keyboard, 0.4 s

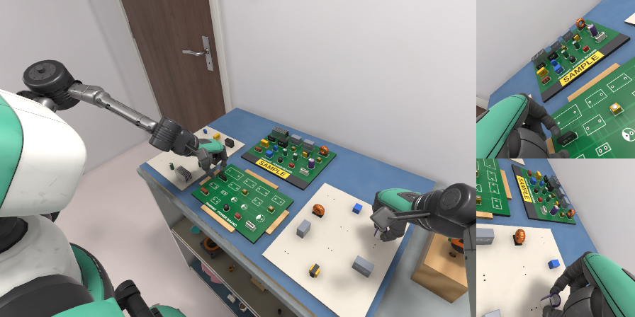R 256 465 284, 0 100 -1, -2 1 100, 6, tips 15 32 124, 16 61 125, 7 45 62, -10 42 56, -22 42 51. L -111 483 519, 1 100 2, -68 2 -74, 11, tips 15 -29 124, 15 -65 125, 6 -44 74, -10 -40 66, -21 -39 59. Base. Camera 551, -6 64 76, 100 10 0

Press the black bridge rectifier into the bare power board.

R> a48 r10 w17 e17 x6 L> a12 r16 w12 k1 e27 z9
